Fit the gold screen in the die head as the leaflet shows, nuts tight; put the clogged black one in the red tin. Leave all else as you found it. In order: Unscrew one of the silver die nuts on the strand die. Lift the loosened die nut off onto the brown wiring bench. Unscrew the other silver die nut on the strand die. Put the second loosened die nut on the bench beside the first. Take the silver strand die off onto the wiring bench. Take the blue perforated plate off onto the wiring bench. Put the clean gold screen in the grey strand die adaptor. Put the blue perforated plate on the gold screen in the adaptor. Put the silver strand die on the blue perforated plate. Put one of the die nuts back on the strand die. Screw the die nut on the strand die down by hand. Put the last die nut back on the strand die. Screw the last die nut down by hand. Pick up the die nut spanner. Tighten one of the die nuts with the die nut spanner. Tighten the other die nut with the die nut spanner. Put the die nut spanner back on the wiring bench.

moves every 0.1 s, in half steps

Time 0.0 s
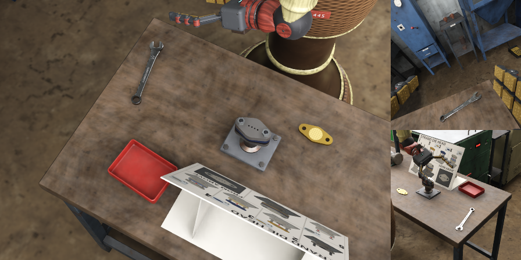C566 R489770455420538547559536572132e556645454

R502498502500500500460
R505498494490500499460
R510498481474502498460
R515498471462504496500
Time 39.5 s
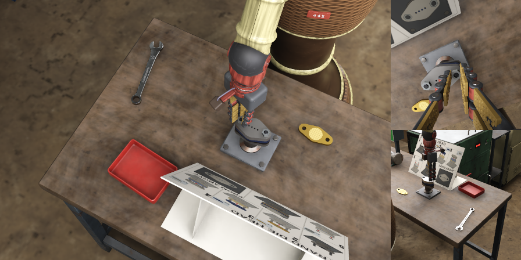C566 R520807397500600500438500578016e546649448

R502498502500622500500
R502498500500620500500
R502498500500620500500
R500496500500620500500
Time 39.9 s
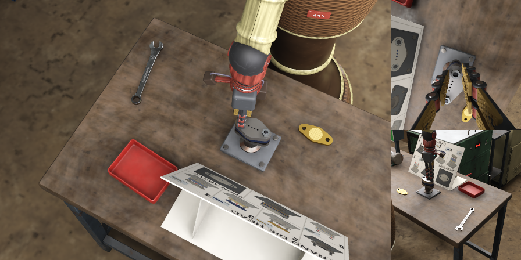C566 R520807397500600500527500596024e546649448

R500496502500620500500
R502496502500620500500
R502498502500620500500
R502498502500620500500
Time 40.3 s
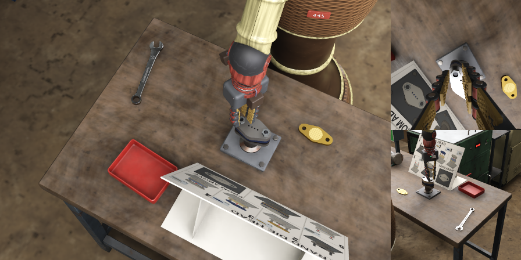C566 R520807397500600500585500553024e546649448

R502496502500620500500
R502496502500618500500
R502496502500618500500
R500498502500620500500
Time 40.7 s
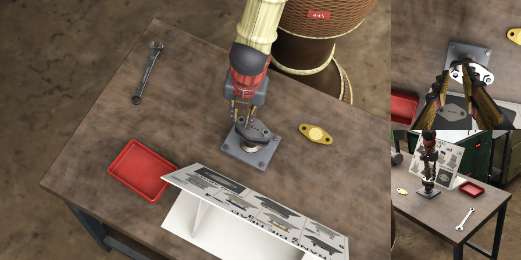C566 R520807397500600500593500463024e546649448

R500496502500620500500
R502496502500620500500
R502496502500620500500
R502498502500620500500
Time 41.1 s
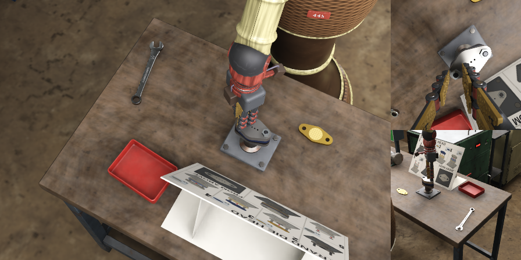C566 R520807397500600500535500406024e546649448

R502498502500620500500
R502496502500620500500
R502496502500618500500
R502496502500618500500
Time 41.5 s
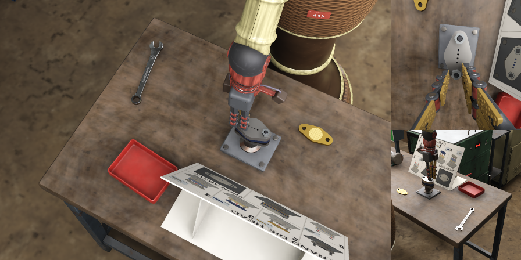C566 R520807397500600500453500411024e545649448

R502496502500620502500
R500496502500620502500
R502496500500620500500
R502498502500620500500
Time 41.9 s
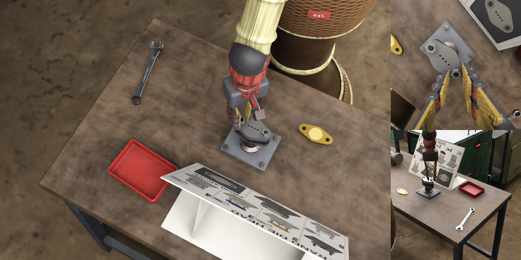C566 R520807397500600500403500475024e545649448

R502498502500612500500
R502498502500572500500
R502496502500530500500
R500496502
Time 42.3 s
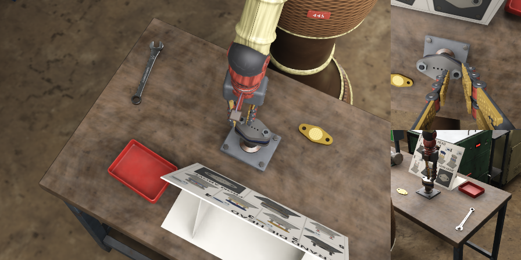C566 R520807397501600500404501528024e545650448

hold
hold
R502496502500500502483
hold
